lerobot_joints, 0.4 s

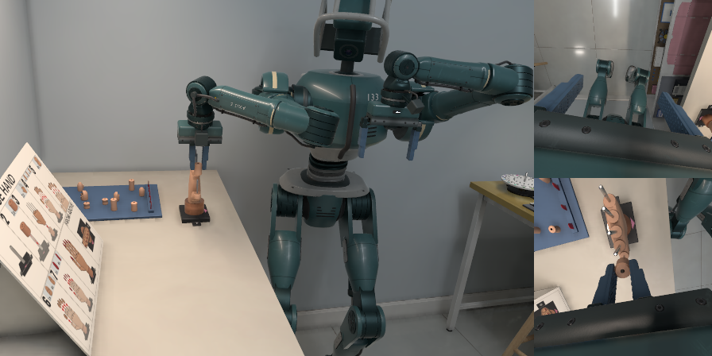R joints 91 -23 77 135 72 93 54, 209 -413 180, -17 -4 -98, -20 98 0, 20. L joints 116 25 -88 109 -63 94 -94, 350 44 280, 0 0 -100, 0 -100 0, 110. Torso joints 352. Base. Camera 1390 -327 586, -94 8 -34, 6 100 7
{"right_j1.pos": 90.9, "right_j2.pos": -23.1, "right_j3.pos": 77.0, "right_j4.pos": 135.3, "right_j5.pos": 71.7, "right_j6.pos": 92.9, "right_j7.pos": 54.4, "right_grip.pos": 18, "left_j1.pos": 116.3, "left_j2.pos": 24.8, "left_j3.pos": -87.8, "left_j4.pos": 109.0, "left_j5.pos": -63.0, "left_j6.pos": 94.4, "left_j7.pos": -94.3, "left_grip.pos": 100, "t1.pos": 351.9, "forward.pos": 0.0, "left.pos": 0.0, "turn_left.pos": 0.0}

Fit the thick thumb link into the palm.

{"right_j1.pos": 88.6, "right_j2.pos": -23.7, "right_j3.pos": 79.0, "right_j4.pos": 135.6, "right_j5.pos": 74.9, "right_j6.pos": 91.8, "right_j7.pos": 55.3, "right_grip.pos": 10, "left_j1.pos": 116.3, "left_j2.pos": 24.8, "left_j3.pos": -87.8, "left_j4.pos": 109.0, "left_j5.pos": -63.0, "left_j6.pos": 94.4, "left_j7.pos": -94.3, "left_grip.pos": 100, "t1.pos": 351.9, "forward.pos": 0.0, "left.pos": -0.1, "turn_left.pos": 0.0}
